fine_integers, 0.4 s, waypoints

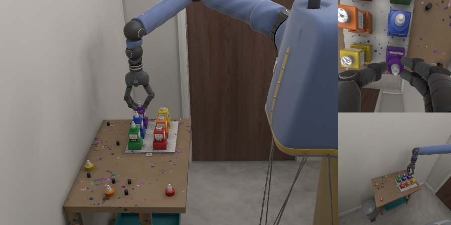R 722 -332 123, 0 1 -100, 100 2 0, 24, tips 0 -25 175, 15 22 177, -15 23 177. Base. Camera 412 1325 946, 9 -88 -46, -100 -7 -6
72174,-33193,12311,-21991,-22375,-101,2435,0,-2465,17543,1517,2187,17714,-1517,2252,17682,0,0,0

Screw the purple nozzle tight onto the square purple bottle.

72192,-33401,12433,-18379,-25386,-56,2861,0,-2665,17543,1517,2387,17714,-1517,2452,17682,2,6,0
